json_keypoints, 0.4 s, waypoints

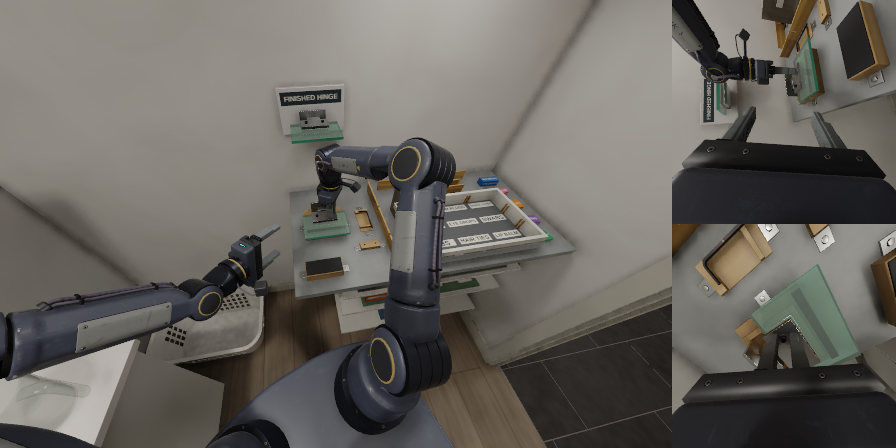R 557 -308 76, 0 -1 -100, -66 76 -1, 17. L 447 -76 173, 52 -81 -28, -15 24 -96, 80. Base. Head -29 48. Camera 42 -39 654, 58 -33 -74, -49 -87 0
{"right": {"points": [557.0, -307.3, 195.7, 569.2, -321.9, 75.8, 545.2, -294.3, 75.6]}, "left": {"points": [384.5, 21.0, 206.6, 439.2, -63.7, 124.8, 454.2, -87.8, 220.4]}, "base": [0.0, 0.0, 0.000], "head": [-0.509, 0.835]}

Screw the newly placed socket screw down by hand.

{"right": {"points": [556.7, -308.7, 196.0, 575.4, -307.8, 76.0, 538.9, -310.2, 75.9]}, "left": {"points": [384.5, 20.8, 206.6, 439.2, -64.0, 124.7, 454.2, -88.0, 220.4]}, "base": [0.1, 0.1, 0.001]}
